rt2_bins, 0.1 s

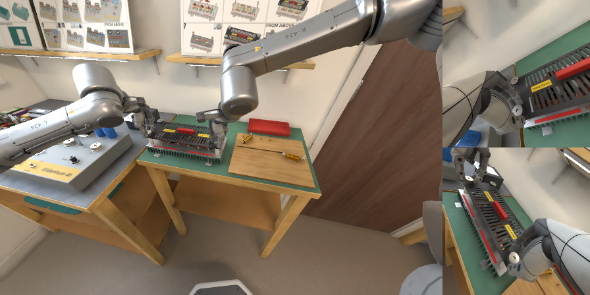R 547 -28 98, 0 1 -100, 97 24 0, 20, tips 16 32 134, 27 68 136, 6 69 136, -10 45 61. L 631 234 98, -1 1 -100, -100 6 1, 21, tips 16 -33 134, 26 -69 136, 6 -71 136, -11 -45 61. Base. Head -5 41. Camera 141 -8 421, 75 -6 -65, -8 -100 0

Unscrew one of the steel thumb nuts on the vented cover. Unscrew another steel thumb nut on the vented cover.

0 128 129 128 129 128 86 201 128 126 128 127 130 128 128 130 128 128 128 128 128 129 128 128 127 87 199 128 130 128 128 127 128 128 126 128 128 128 128 128 128 128 128 128
